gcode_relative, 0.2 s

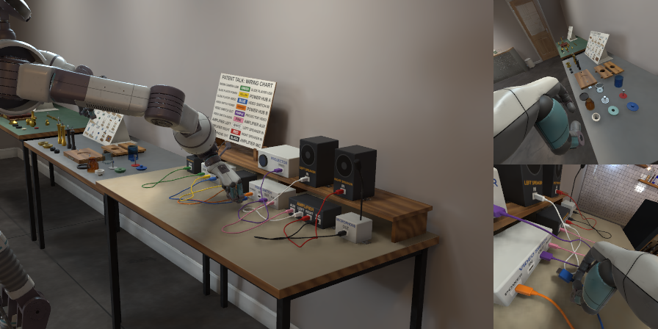R 781 -365 822, 24 -2 -97, -10 -99 -1, 0, tips 25 49 133, 28 65 135, 9 56 78. L 569 513 1036, 25 0 -97, 0 -100 0, 11, tips 24 -36 133, 26 -80 135, 8 -54 93. Base. Camera -507 -2199 1571, 57 78 -26, 81 -59 0

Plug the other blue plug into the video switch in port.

T1 G91 G1 X8.7 Y-0.4 Z-0.4 A0.8 B1.9 C2.6 S0.0
